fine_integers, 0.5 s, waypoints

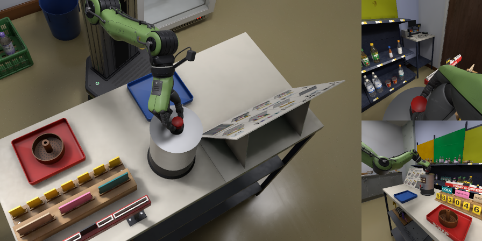R 649 -457 1111, 53 10 -84, 19 -98 0, 15, tips 15 27 124, 15 68 125, 7 45 63, -10 43 56. Base. Camera 918 -890 2058, -24 41 -88, 76 64 9
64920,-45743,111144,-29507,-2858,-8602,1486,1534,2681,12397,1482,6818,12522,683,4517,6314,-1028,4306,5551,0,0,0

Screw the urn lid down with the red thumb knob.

65070,-45524,111181,-29109,-12459,390,2260,1512,2247,12402,1473,7308,12529,686,4478,6341,-1026,4310,5543,2,-1,1
